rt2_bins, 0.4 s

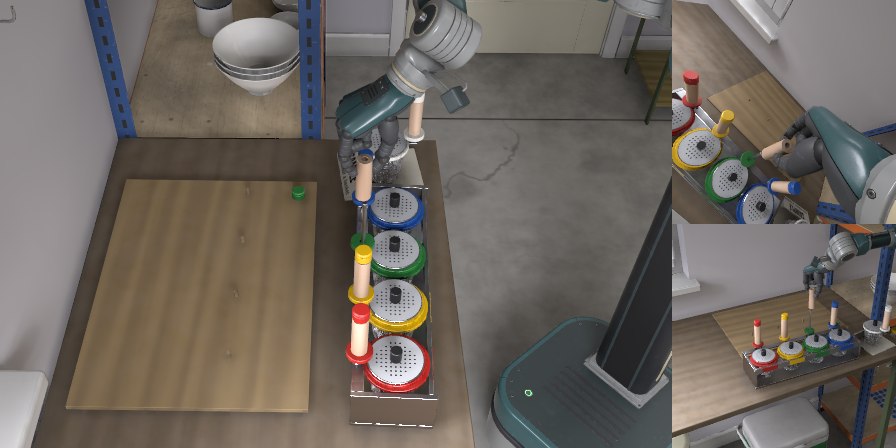R 558 -249 261, 0 0 -100, 90 -44 0, 7, tips 15 32 124, 15 63 125, 7 45 63, -10 42 56, -22 42 51. Base. Camera 1140 371 1047, -44 -52 -73, -77 64 1

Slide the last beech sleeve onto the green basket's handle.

0 129 130 119 128 128 128 255 128 128 128 128 128 128 128 128 128 128 128 128 128 128 128 128 128 128
